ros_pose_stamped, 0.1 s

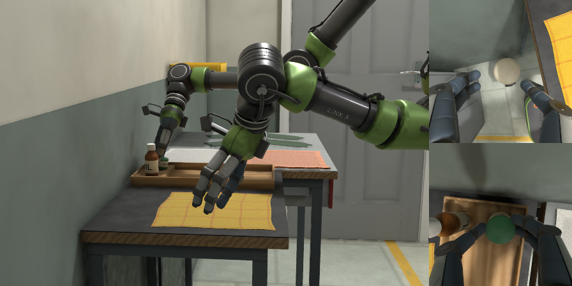R 704 -223 858, 33 9 -94, 26 -97 -1, 43, tips 0 -32 145, 12 25 146, -12 30 147. L 454 299 899, 42 16 -89, -20 -94 -27, 68, tips 0 43 145, 12 -42 146, -12 -42 146. Base. Camera 316 1102 1154, 16 -97 -19, -99 -17 -1
right_pose: {position: {x: 0.7042, y: -0.2230, z: 0.8575}, orientation: {x: -0.977, y: -0.128, z: -0.171, w: 0.026}}
right_gripper: {position: 0.0425}
right_thumb: {thumb_x: 0.0000, thumb_y: -0.0320, thumb_z: 0.1450}
right_index: {index_x: 0.0115, index_y: 0.0253, index_z: 0.1464}
right_middle: {middle_x: -0.0115, middle_y: 0.0300, middle_z: 0.1467}
left_pose: {position: {x: 0.4535, y: 0.2992, z: 0.8988}, orientation: {x: -0.964, y: 0.127, z: -0.204, w: 0.111}}
left_gripper: {position: 0.0679}
left_thumb: {thumb_x: 0.0000, thumb_y: 0.0432, thumb_z: 0.1451}
left_index: {index_x: 0.0115, index_y: -0.0418, index_z: 0.1465}
left_middle: {middle_x: -0.0115, middle_y: -0.0418, middle_z: 0.1465}
base: {forward: 0.0000, left: 0.0000, turn_left: 0.000}

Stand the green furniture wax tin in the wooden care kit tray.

right_pose: {position: {x: 0.7076, y: -0.2205, z: 0.8536}, orientation: {x: -0.977, y: -0.128, z: -0.171, w: 0.025}}
right_gripper: {position: 0.0270}
right_thumb: {thumb_x: 0.0000, thumb_y: -0.0239, thumb_z: 0.1440}
right_index: {index_x: 0.0115, index_y: 0.0207, index_z: 0.1453}
right_middle: {middle_x: -0.0115, middle_y: 0.0193, middle_z: 0.1446}
left_gripper: {position: 0.0684}
left_thumb: {thumb_x: 0.0000, thumb_y: 0.0435, thumb_z: 0.1451}
left_index: {index_x: 0.0115, index_y: -0.0422, index_z: 0.1465}
left_middle: {middle_x: -0.0115, middle_y: -0.0422, middle_z: 0.1465}
base: {forward: 0.0001, left: 0.0000, turn_left: 0.000}
